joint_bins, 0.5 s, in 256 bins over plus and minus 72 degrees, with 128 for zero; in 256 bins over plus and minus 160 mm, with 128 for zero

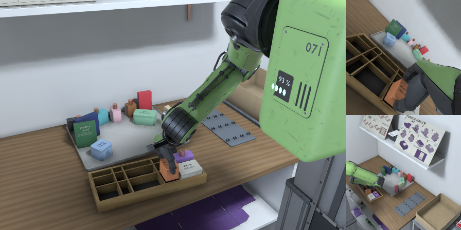R joints -47 44 131 -103 113, 137 -396 84, -19 -1 -98, 2 -100 0, 50, tips 16 12 125, 20 78 125, 3 77 125, -10 40 67. Torso joints 814. Base. Camera 450 293 662, -37 -79 -48, -91 42 2

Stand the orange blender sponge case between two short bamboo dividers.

128 128 129 128 128 93 128 128 128 128 128 128 128 128 128 128 128 128 119 128 128 128
